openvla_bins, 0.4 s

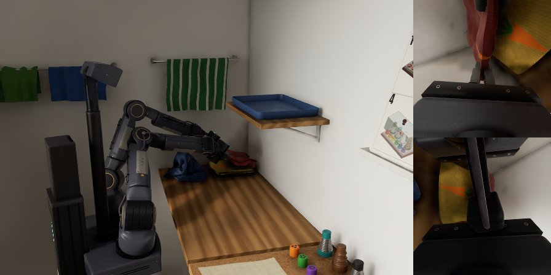R 99 92 1939, 45 25 86, 59 -80 -8, 7. L 72 61 2047, 61 38 70, -60 80 8, 7. Base. Camera 729, -1 -96 -27

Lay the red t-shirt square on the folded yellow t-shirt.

118 144 130 125 125 138 10 118 144 130 126 125 138 10 128 128 128
